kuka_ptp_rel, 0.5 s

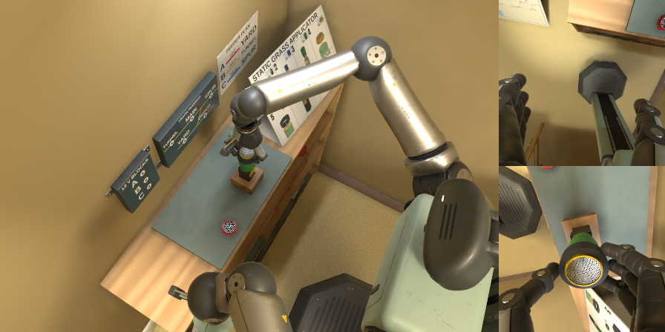R joints 126 26 -123 89 -77 31 160, 577 -200 199, 0 -4 -100, 98 -22 1, 57, tips 0 -36 145, 23 31 146, 0 39 147, -23 30 146. L joints -13 142 43 118 -77 52 -120, 409 262 346, 0 0 -100, 0 -100 0, 126, tips 0 76 145, 23 -74 147, 0 -74 147, -23 -74 147. Torso joints 672. Base. Camera 300 349 1234, 21 -43 -88, -90 -44 0

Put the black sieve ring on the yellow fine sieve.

R: PTP_REL {A1 4.63, A2 -0.89, A3 -7.04, A4 2.74, A5 7.97, A6 2.92, A7 -47.41}
R: GRIP(70.2)
R: SET_thumb({thumb_x 0.0, thumb_y -7.3, thumb_z -0.1})
R: SET_index({index_x 0.0, index_y 10.1, index_z 0.2})
R: SET_middle({middle_x 0.0, middle_y 6.4, middle_z 0.3})
R: SET_ring({ring_x 0.0, ring_y 10.7, ring_z 0.2})
L: PTP_REL {A1 0.12, A2 0.10, A3 -0.03, A4 -0.16, A5 -0.13, A6 0.17, A7 -0.19}
SET_torso({t1 -1.3})
